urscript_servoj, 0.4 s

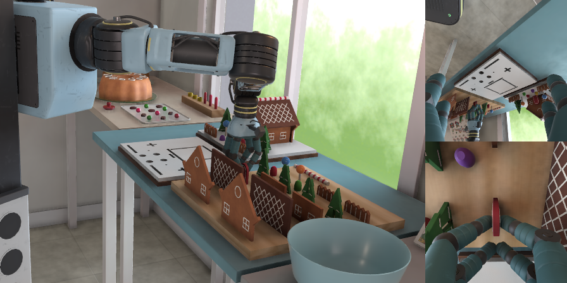R joints 94 71 -113 106 -94 71 66, 437 -345 884, 0 0 -100, -86 51 0, 4, tips 19 -10 131, 19 10 132, -19 7 131, -19 -7 131. L joints 116 83 -111 124 -66 66 51, 414 219 1057, 15 -51 -85, 97 25 3, 112, tips 19 66 131, 19 -66 131, -19 -66 131, -19 66 131. Torso joints 720. Base. Camera -769 -978 1352, 82 49 -29, 53 -85 6
servoj([1.6422, 1.2400, -1.9734, 1.8443, -1.6424, 1.2428, 1.1505]) # right
rq_move(247) # right
set_thumb([0.019, -0.010, 0.131]) # right
set_index([0.019, 0.010, 0.132]) # right
set_middle([-0.019, 0.007, 0.131]) # right
set_ring([-0.019, -0.007, 0.131]) # right
servoj([2.0315, 1.4528, -1.9318, 2.1590, -1.1525, 1.1558, 0.8870]) # left
rq_move(0) # left
set_thumb([0.019, 0.066, 0.131]) # left
set_index([0.019, -0.066, 0.131]) # left
set_middle([-0.019, -0.066, 0.131]) # left
set_ring([-0.019, 0.066, 0.131]) # left
set_torso([0.720])
set_base([0.000, 0.000, 0.0000])

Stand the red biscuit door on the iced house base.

servoj([1.6613, 1.2470, -1.9595, 1.8556, -1.6310, 1.2725, 1.1510]) # right
rq_move(255) # right
set_thumb([0.019, 0.001, 0.126]) # right
set_index([0.019, -0.007, 0.124]) # right
set_middle([-0.019, -0.007, 0.123]) # right
set_ring([-0.019, 0.007, 0.123]) # right
set_base([0.000, 0.000, 0.0002])
